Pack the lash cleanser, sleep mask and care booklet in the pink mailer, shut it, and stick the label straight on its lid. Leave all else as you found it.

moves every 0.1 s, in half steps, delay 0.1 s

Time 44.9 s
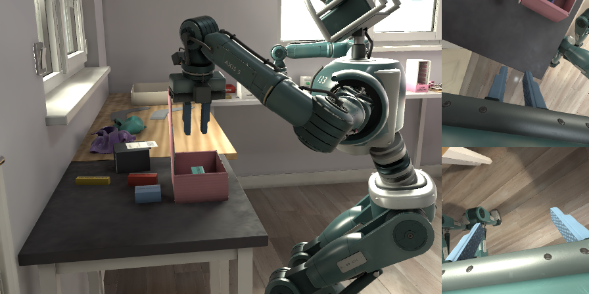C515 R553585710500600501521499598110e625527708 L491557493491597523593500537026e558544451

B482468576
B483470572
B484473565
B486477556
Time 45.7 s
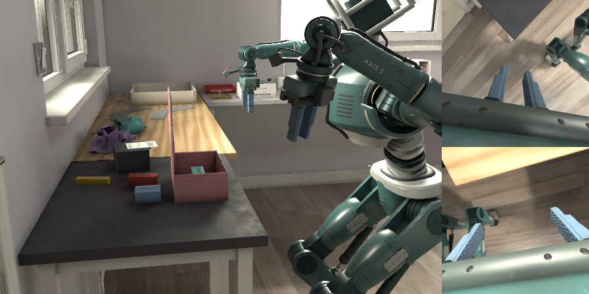C515 R526585704500600501488499599110e597527725 L538557479484597518576500565026e611544460

hold
hold
L500500500
hold
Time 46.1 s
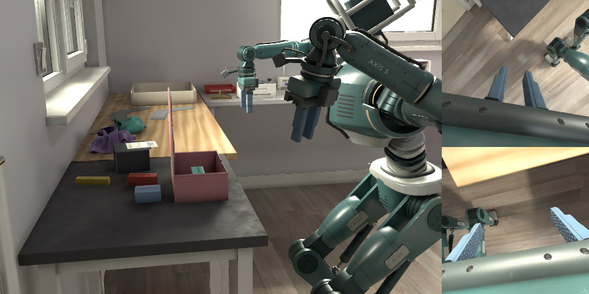C515 R525585704500600501488499599110e598527725 L538557479484597518576500565026e610544460

hold
R481496478496492509460 L481500515500504500500
R461492454494482518460 L460500530500508500500
R441488431491474525460 L437500545500512500500
R433486421490470527460 L426500554500514500500
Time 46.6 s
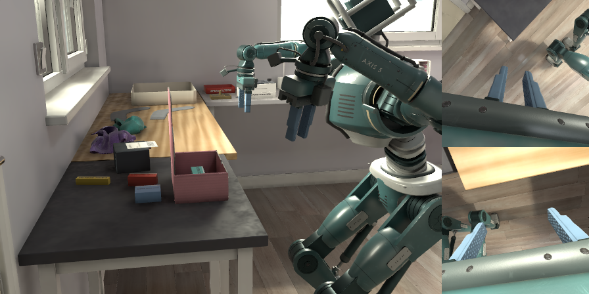C515 R520584698492600498480501598092e594533726 L533557483485597519578500562026e603541461

R439486432491472523460 L435498548500514500500
R455490449493478516460e427638496 L449498536500510502500
R463490457495482513460e430628481 L458496530500508502500
R461488454494482512465 L458496530500510502500
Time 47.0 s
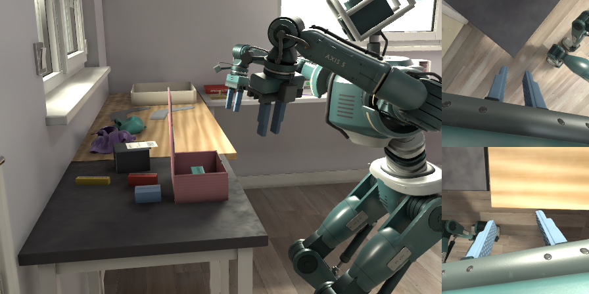C515 R509581685478597489462502592056e579558725 L520557492486597520583500555026e591537464

R451488439494476512500 L443496540500514502500
R438484420495466513500e414538456 L428494551500516500500
R432480409495460513500e411514451 L415494560500518500500
R430476407496460511500e412500446 L414494563498520502500
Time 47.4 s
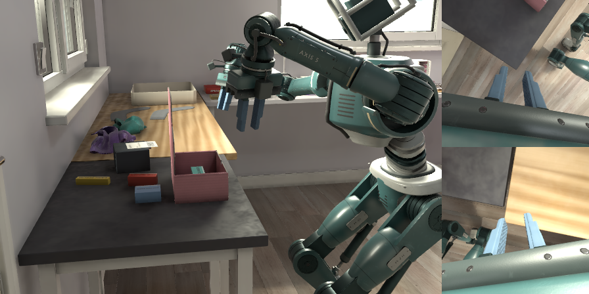C515 R497578671473594481444501583026e561567717 L507556502489597522589500546026e577533471

R433476407498458509500e412494438 L413498561498520502500
R435478406500458508500e417484435 L413502561500520500500
R437478406501458506500e419480426 L414506563500520500500
R439478405503456503500e425468423 L416510562500520502500
